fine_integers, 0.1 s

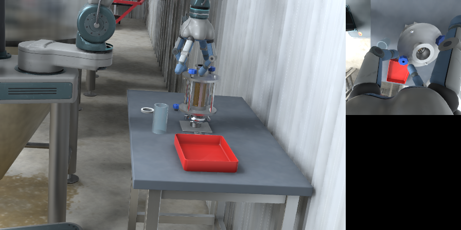R 511 -136 212, 0 1 -100, 72 -70 0, 40, tips 0 -30 158, 124 0 138, 0 29 158, -124 0 138. Camera -151 -1603 577, 36 88 -31, 93 -35 10
51061,-13579,21246,-28886,-12226,-42,3969,0,-2956,15770,12371,0,13844,0,2912,15755,-12409,0,13808

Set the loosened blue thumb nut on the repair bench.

51063,-13574,21245,-28888,-12220,-45,2887,0,-2356,15770,12328,0,13903,0,2412,15755,-12426,0,13780
